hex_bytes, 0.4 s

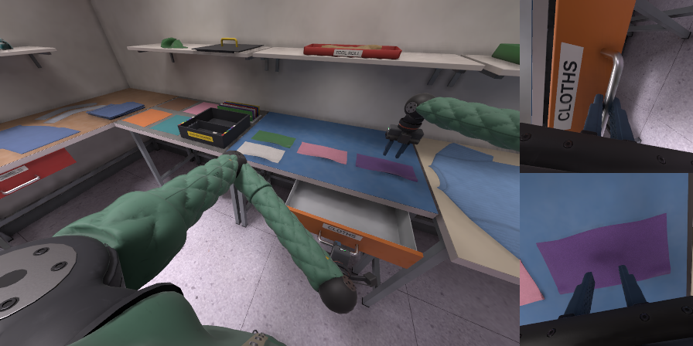R 577 439 632, 0 100 0, 90 0 -44, 37. L 272 609 296, 39 48 78, -20 88 -44, 12. Base. Camera 1272, 0 65 76, 100 1 0

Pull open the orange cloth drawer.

800800800800800800A9F80C8AF6C97E6802800FFF800800800
